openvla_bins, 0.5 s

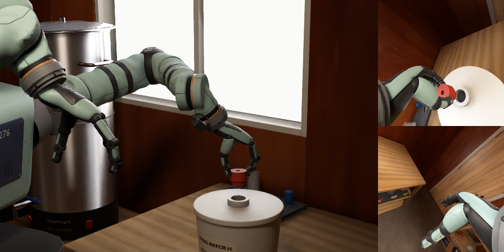R -151 50 871, 1 97 24, 92 8 -39, 81, tips 13 -10 103, 18 89 104, 3 90 105. L 109 98 1303, 2 97 24, -99 5 -12, 29, tips 13 -17 104, 18 -58 105, 3 -59 105. Base. Camera 638, -2 -97 -24

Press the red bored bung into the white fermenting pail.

128 128 128 128 128 128 255 128 128 128 128 128 128 128 128 128 126 140 125 128 128 128 46 128 128 128 128 128 128 128 128 128 128 128 128
